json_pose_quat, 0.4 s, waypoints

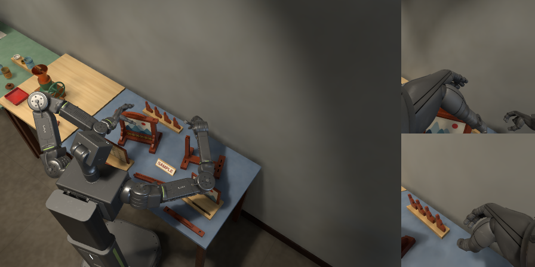R 634 -239 1002, 5 49 -87, 100 -4 3, 31, tips 13 17 105, 20 61 105, 6 61 105, -8 34 55, -18 33 50. L 440 2 1208, 56 -68 -47, -83 -50 -26, 81, tips 13 10 103, 18 -89 104, 3 -89 105, -11 -90 102, -24 -88 86. Base. Camera -470 -631 2523, 57 17 -81, 34 -94 4
{"right": {"position": [0.634, -0.239, 1.002], "rotation": [0.165, -0.695, -0.673, -0.194], "gripper": 0.031, "thumb": [0.013, 0.017, 0.105], "index": [0.020, 0.061, 0.105], "middle": [0.006, 0.061, 0.105], "ring": [-0.008, 0.034, 0.055], "little": [-0.018, 0.033, 0.050]}, "left": {"position": [0.440, 0.002, 1.208], "rotation": [0.148, 0.711, -0.478, 0.494], "gripper": 0.081, "thumb": [0.013, 0.010, 0.103], "index": [0.018, -0.089, 0.104], "middle": [0.003, -0.089, 0.105], "ring": [-0.011, -0.090, 0.102], "little": [-0.024, -0.088, 0.086]}, "base": [0.000, 0.000, 0.000]}

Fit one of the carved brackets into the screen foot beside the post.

{"right": {"position": [0.715, -0.111, 0.917], "rotation": [0.025, -0.790, -0.612, -0.034], "index": [0.019, 0.061, 0.105]}, "left": {"position": [0.440, 0.003, 1.208], "rotation": [0.148, 0.710, -0.478, 0.495]}}
